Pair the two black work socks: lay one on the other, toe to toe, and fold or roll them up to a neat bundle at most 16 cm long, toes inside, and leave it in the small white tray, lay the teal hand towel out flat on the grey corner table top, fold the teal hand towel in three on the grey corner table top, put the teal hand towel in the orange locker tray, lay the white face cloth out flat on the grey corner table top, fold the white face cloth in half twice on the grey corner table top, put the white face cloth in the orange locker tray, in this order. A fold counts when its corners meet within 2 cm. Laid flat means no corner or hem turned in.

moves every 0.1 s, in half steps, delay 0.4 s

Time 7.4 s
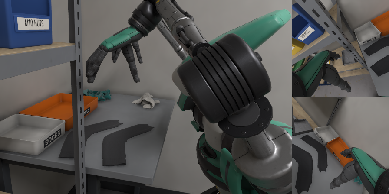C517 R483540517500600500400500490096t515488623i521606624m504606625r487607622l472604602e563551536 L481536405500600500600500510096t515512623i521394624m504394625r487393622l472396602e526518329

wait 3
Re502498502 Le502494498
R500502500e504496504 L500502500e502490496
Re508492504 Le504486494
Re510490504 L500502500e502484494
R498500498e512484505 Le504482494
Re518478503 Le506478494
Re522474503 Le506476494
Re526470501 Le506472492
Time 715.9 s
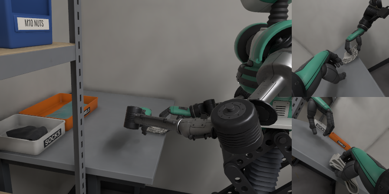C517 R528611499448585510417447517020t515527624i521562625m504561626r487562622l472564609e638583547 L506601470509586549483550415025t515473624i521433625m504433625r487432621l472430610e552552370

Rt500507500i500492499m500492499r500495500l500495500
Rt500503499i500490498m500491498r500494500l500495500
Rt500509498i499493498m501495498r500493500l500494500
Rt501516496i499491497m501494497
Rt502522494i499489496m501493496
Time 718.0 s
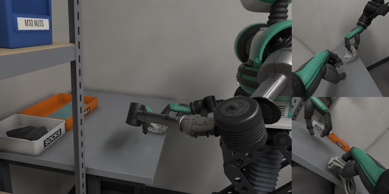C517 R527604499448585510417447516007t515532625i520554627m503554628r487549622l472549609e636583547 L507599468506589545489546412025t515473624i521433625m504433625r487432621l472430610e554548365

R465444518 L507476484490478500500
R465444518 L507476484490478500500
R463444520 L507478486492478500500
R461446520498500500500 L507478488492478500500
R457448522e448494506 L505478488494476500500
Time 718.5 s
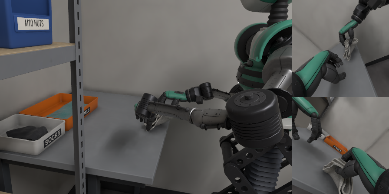C517 R520590503448585510417447516007t515532625i520554627m503554628r487549622l472549609e628583548 L508594465499592539503539408025t515473624i521433625m504433625r487432621l472430610e557540358

R455452522e446492506 L503478488494474498500
R453452522e446490504 L504480490496474498500
R457456520 L504480492496476500500
R473472513 L502486494498484500500
R490490504
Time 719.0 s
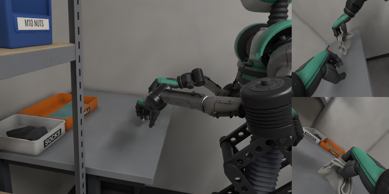C517 R510577508448585510417447516007t515532625i520554627m503554628r487549622l472549609e616582549 L510588461492594532522533408025t515473624i521433625m504433625r487432621l472430610e560533352

hold
R500498500
hold
hold
hold
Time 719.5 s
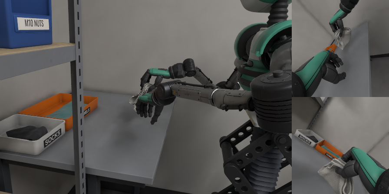C517 R503570511448585510417447516007t515532625i520554627m503554628r487549622l472549609e609581549 L510585459489595529535531412025t515473624i521433625m504433625r487432621l472430610e562530351

hold
hold
hold
hold
hold
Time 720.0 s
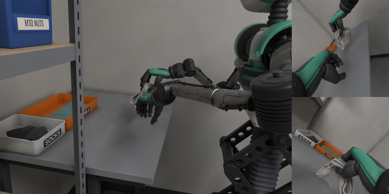C517 R503570511448585510417447516007t515532625i520554627m503554628r487549622l472549609e609581549 L510585459489595529535531411025t515473624i521433625m504433625r487432621l472430610e562530351

hold
hold
hold
hold
hold
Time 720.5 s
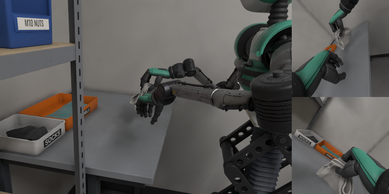C517 R503570511448585510417447516007t515532625i520554627m503554628r487549622l472549609e609581549 L510585459489595529535531411025t515473624i521433625m504433625r487432621l472430610e562530351

B503500500
B509500500
B518500500
B525499500
B532499499
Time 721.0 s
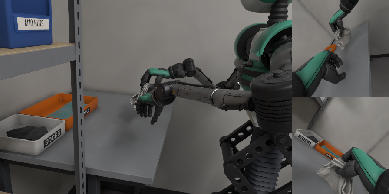C517 R503570511448585510417447516007t515532625i520554627m503554628r487549622l472549609e609581549 L510585459489595529535531411025t515473624i521433625m504433625r487432621l472430610e562530351

B537499499
B541499499
B543499500
L500500500 B543499500
B541500499
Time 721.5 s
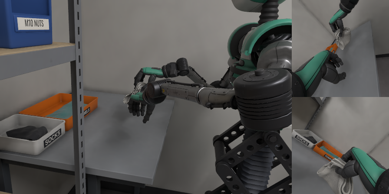C517 R494570514448585510417447516007t515532625i520554627m503554628r487549622l472549609e600581552 L501585462489595529535531411025t515473624i521433625m504433625r487432621l472430610e553530353

B537499499
B533499499
B527499500
B519500500
B510500500
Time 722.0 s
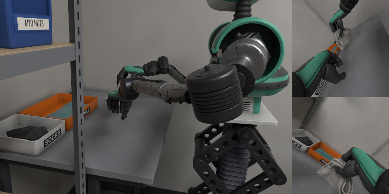C517 R473570519448585510417447517007t515532625i520554627m503554628r487549622l472549609e579581557 L480585467489595529535531411025t515473624i521433625m504433625r487432621l472430610e532530359

hold
hold
hold
hold
hold
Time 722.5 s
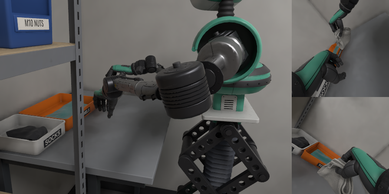C517 R461570523448585510417447517007t515532625i520554627m503554628r487549622l472549609e568581560 L468585471490595529535530411025t515473624i521433625m504433625r487432621l472430610e520530362

hold
hold
hold
hold
hold
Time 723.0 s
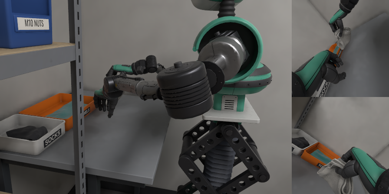C517 R462570522448585510417447517007t515532625i520554627m503554628r487549622l472549609e568581560 L468585471489595529535531411025t515473624i521433625m504433625r487432621l472430610e520530362

R459498512502498506500 L484496507500488500500
R421496522501496512500 L469492515500476500500
R401494529501494514500 L459488520500470500500
R401494529501492514500 L459488522500470502500
R400494531503494514500 L459488520500470502500
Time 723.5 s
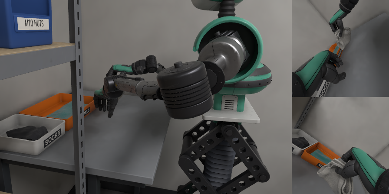C517 R462570522448585510417447517007t515532625i520554627m503554628r487549622l472549609e568581560 L469585470489595529535531411025t515473624i521433625m504433625r487432621l472430610e520530362

R401494529503494516500e450476500 L459490518500470502500
R403498528501494514500i500486495 L453488520502470502500
R405502530501494512500 L445490521502472502500
R407508530502494510500 L437494523500476500500
R409512528502492510500 L431494523500478500500
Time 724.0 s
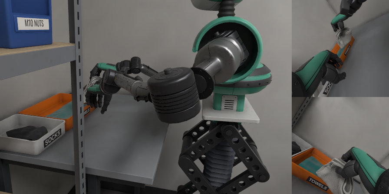C517 R436569530438578509423437511007t515532625i520555627m503554628r487549622l472549609e555576560 L458583475482595525556530423025t515473624i521433625m504433625r487432621l472430610e514536368

R411514528500492510500 L429494523500478502500
R413516528500494508500 L429494523500478502500
R415518528502494508500t501520494 L427494523500480502500
R421524524502496508500 L427498523500482500500e465506554
R439532517 L433502521500486500500e470500549
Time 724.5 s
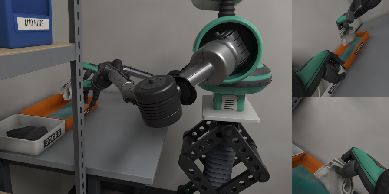C517 R414570537432573507428431507007t516532625i522555627m503554628r487549622l472549609e544570558 L444581480478595521570531436025t515473624i521433625m504433625r487432621l472430610e508542376

R458538508500498502500 L439502517500490502500
R470538507 L445502514500494502500
R478540503 L451502512
R488530497500500500500 L470502509500498502500
R496514494
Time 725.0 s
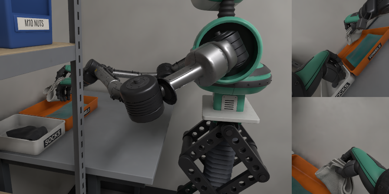C517 R394575544427568504432427504007t516533625i522555627m503554628r487549622l472549609e529560549 L426581486475595517580530448025t515473624i521433625m504433625r487432621l472430610e499545390

hold
hold
hold
hold
hold
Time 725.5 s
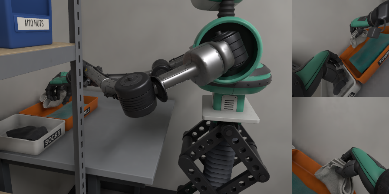C517 R388583545427568504432427504007t516533625i522555627m503554628r487549622l472549609e523555540 L416581489473595516581531451025t515473624i521433625m504433625r487432621l472430610e496545397

R500496502
L500498500
hold
hold
hold
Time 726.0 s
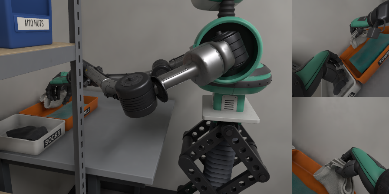C517 R388583545427568504432427504007t516533625i522555627m503554628r487549622l472549609e523555540 L416581489473595516581531451025t515473624i521433625m504433625r487432621l472430610e496545397

hold
hold
hold
hold
hold
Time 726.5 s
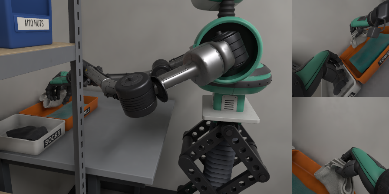C517 R388582545427568504432427504007t516533625i522555627m503554628r487549622l472549609e523554540 L416581489473595516581531451025t515473624i521433625m504433625r487432621l472430610e496545397

hold
hold
hold
hold
R502512498
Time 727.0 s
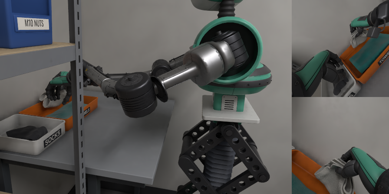C517 R388582545427568504432427504007t516533625i522555627m503554628r487549622l472549609e523554540 L416581489473595516581531451025t515473624i521433625m504433625r487432621l472430610e496545397

R504526496
R508536494
R512532495
R520524495500502496500
R526516491500504494500
R531512487500506492500
R533512483498506492500
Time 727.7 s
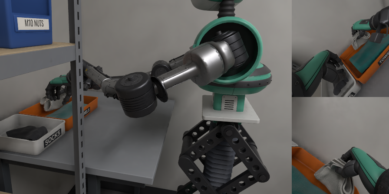C517 R389587545427568504432427504007t516533625i522555627m503554628r487549622l472549609e522554537 L416581489473595516581531451025t515473624i521433625m504433625r487432621l472430610e496545397

R531512481498506492500
R531514481498504492500
R529514481500504492500
R527516483500504492500e522518507
R517508489e512510505
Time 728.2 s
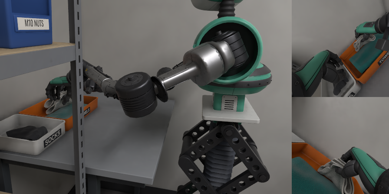C517 R396592541431572507428431507007t516532625i522555627m503554628r487549622l472549609e530564539 L416581489473595516581531451025t515473624i521433625m504433625r487432621l472430610e496545397

R508502498
hold
hold
hold
R508504494498502496500
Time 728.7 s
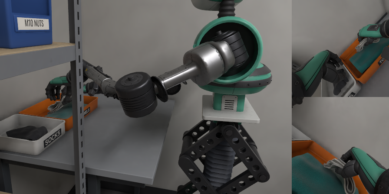C517 R402595537436576508424435509007t516532625i522555627m503554628r487549622l472549609e536570540 L416581489473595516581531451025t515473624i521433625m504433625r487432621l472430610e496545397

R516510491498504494500
R521514487498504494500
R519514487500504494500
R519514487500504492500
R517512487498502492500
R517514489498502494500
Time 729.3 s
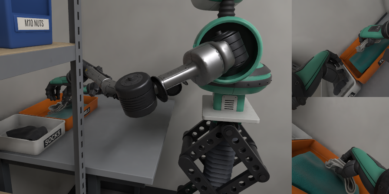C517 R405597536438578509423438511007t516532625i522555627m503554628r487549622l472549609e537571540 L416581489473595516581531451025t515473624i521433625m504433625r487432621l472430610e496545397

R514512491500504494500
R512510491500504494500
R510510490498504494500e502500504
R510510490498502494500e502498510
R508508494498502494500e500498510
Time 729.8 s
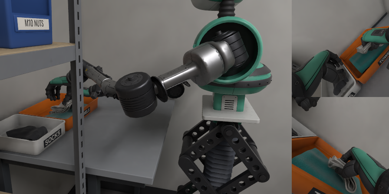C517 R409601533443582510419443514007t516531626i522554627m503553627r487549622l472549609e540574538 L416581489473595516581531451025t515473624i521433625m504433625r487432621l472430610e496545397

R506506496e500500504
Re500500502
R502500498
hold
Rm501492496
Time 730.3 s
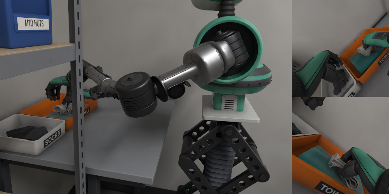C517 R412604531448585510417447516007t516531626i522554627m503553627r487549622l472549609e541574539 L416581489473595516581531451025t515473624i521433625m504433625r487432621l472430610e496545397

Rt500515495i499494497m501498497r500504500l499505501
Rt500502498i499507500m500510499r500510500l498514501e498498508
R500498500t499493499i499510498m501513499r500519500l500522500
Rt499491499i499515499m501513498r501516500l501515499
Rt500491500i500514499m500510499r501509499
Rt500497500i500507500m500505500r500505499l501504499
Ri500501500m500501500
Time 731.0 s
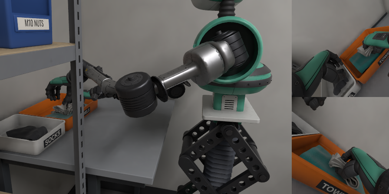C517 R412604530448585510417447516013t515531625i521559626m504560626r487556622l471559610e541574540 L416581489473595516581531451025t515473624i521433625m504433625r487432621l472430610e496545398

Rt500501500i500498500
R502498500e500498506
Re498498510
hold
R502498500
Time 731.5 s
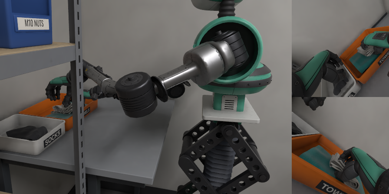C517 R412604531448585510417447516033t515523624i521571625m504571625r488571621l472573609e540574540 L416581489473595516581531451025t515473624i521433625m504433625r487432621l472430610e496545397

hold
R502498500
R502496498
hold
hold
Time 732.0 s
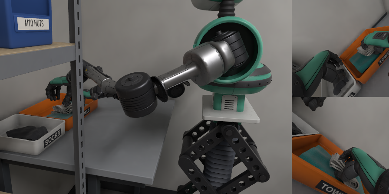C517 R412604531448585510417447516033t515523624i521571625m504571625r488571621l472573609e541574542 L416581489473595516581531451025t515473624i521433625m504433625r487432621l472430610e496545397

hold
R502498500
hold
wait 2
R498498502500502494500t500494500i500506500m500506500r500506500l500506500
R498496502499502488500t500489500i500511500m500511500r500512500l501509500
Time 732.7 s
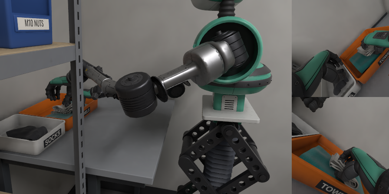C517 R413603530448585510417447516033t515523624i521571625m504571625r488571621l472573609e541574542 L416581489473595516581531451025t515473624i521433625m504433625r487432621l472430610e496545397

R496494500497500484500t500489500i500511500m500511500r500511500l500511500
R498496500497500484500t500493500
R498494500497500484500l500504500
R498496500497500484500
R498494500497500484500
R498496500497500486500
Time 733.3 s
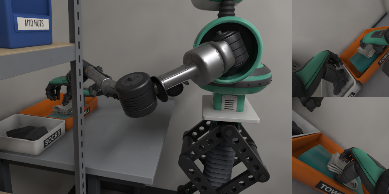C517 R412603531456589509412455517056t515512625i521582625m504582625r488583621l472585609e538571542 L416581489473595516581531451025t515473624i521433625m504433625r487432621l472430610e496545397

R498496500498500490500
R500498500
hold
hold
hold
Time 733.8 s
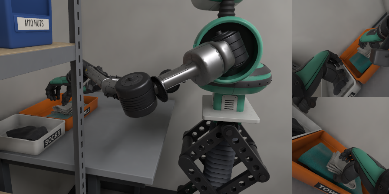C517 R412602531467594506408467518057t515510625i521583625m504583625r487583621l473586609e534568542 L416581489473595516581531451025t515473624i521433625m504433625r487432621l472430610e496545397

R502496500498500492500
R504492500497500482500
R502484500497500482500e478474505
R502482500497498486500
R502478502
R502478500
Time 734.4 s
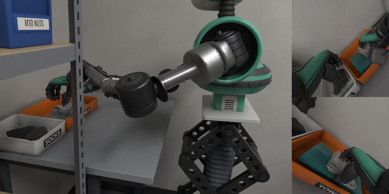C517 R412602531470595506407469519057t515510625i521583625m504583625r487583621l473586609e533567542 L416581489473595516581531451025t515473624i521433625m504433625r487432621l472430610e496545397

R500474502500502500500
R498472504
R492464510500500498500
R485458517498500496500
R481454521498500496500
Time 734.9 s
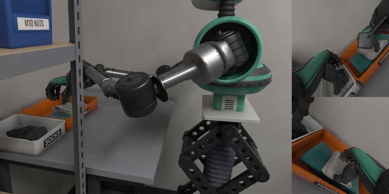C517 R413598531480598504404479518057t515510625i521583625m504583625r487583621l473586609e529563543 L416581489473595516581531451025t515473624i521433625m504433625r487432621l472430610e496545397

R483456521500500496500
R489470514
R496486506500500498500
hold
hold
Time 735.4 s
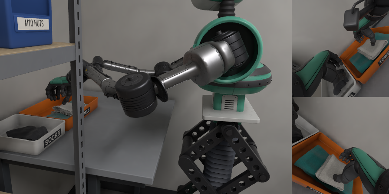C517 R411589534482598503404481519057t515510625i521583625m504583625r487583621l473586609e526558544 L416581489473595516581531451025t515473624i521433625m504433625r487432621l472430610e496545397

R496528496498500494500
R492554492497500488500
R490562490499500486500
R492548492498498490500
R496540494498498494500e488478493
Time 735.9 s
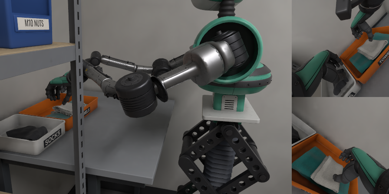C517 R409585536483599503403483519057t515510625i521583625m504583625r487583621l473586609e524555544 L416581489473595516581531451025t515473624i521433625m504433625r487432621l472430610e496545397

R500532498e492484502
R502518502e496494504
R502506500500502500500e498498500
hold
hold
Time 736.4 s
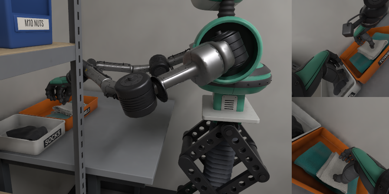C517 R408598533493600501402492519057t515510625i521583625m504583625r488583621l473586609e520549539 L416581489473595516581531451025t515473624i521433625m504433625r487432621l472430610e496545397

R500504498
R500510500
R500512500
R500510500e498494504
R500506500
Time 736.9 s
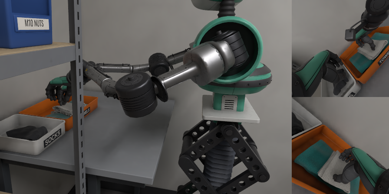C517 R408600534493600501402493520057t515510625i521583625m504583625r488583621l473586609e519548539 L416581489473595516581531451025t515473624i521433625m504433625r487432621l472430610e496545398

hold
hold
hold
R500502498
hold
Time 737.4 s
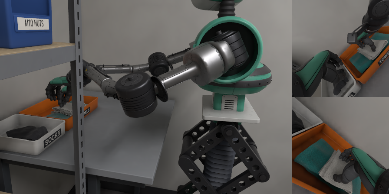C517 R408603534493600501402493519057t515510625i521583625m504583625r488583621l473586609e519547539 L416581489473595516581531451025t515473624i521433625m504433625r487432621l472430610e496545397

R498500496
R498500496
R498500494
R500500494
R500498494e498494504
R500498496e498494504
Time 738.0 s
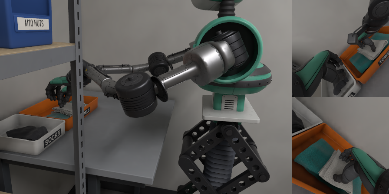C517 R407603533493600501402493520057t515510625i521583625m504583625r488583621l473586609e518546539 L416581489473595516581531451025t515473624i521433625m504433625r487432621l472430610e496545397

Re498496502
hold
hold
hold
R500500500502500508500
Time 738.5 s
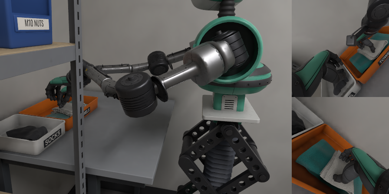C517 R407603532493600501402493520057t515510625i521583625m504583625r488583621l473586609e518545538 L416581489473595516581531451025t515473624i521433625m504433625r487432621l472430610e496545397

R500500498503500514500
R502502498
R498500496
R496500496500500502500
R496500496
R498500498
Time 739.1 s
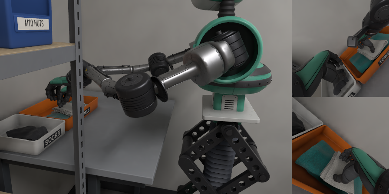C517 R407603532488599502403488519057t515510625i521583625m504583625r488583621l473586609e520548541 L416581489473595516581531451025t515473624i521433625m504433625r487432621l472430610e496545397

R498500498
hold
hold
hold
R500502500502500506500
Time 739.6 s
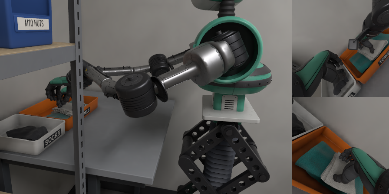C517 R406603531486599503403486519057t515510625i521583625m504583625r488583621l473586609e520549540 L416581489473595516581531451025t515473624i521433625m504433625r487432621l472430610e496545397

R500504498502500510500
R500504496502500508500
R496500496
R496502496
R496500496t501500500
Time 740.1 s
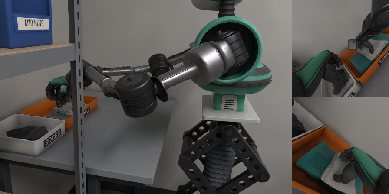C517 R406604531484599503403483519057t515510625i521583625m504583625r488583621l473586609e521550541 L416581489473595516581531451025t515473624i521433625m504433625r487432621l472430610e496545397

R496500496
R496500496
hold
hold
hold
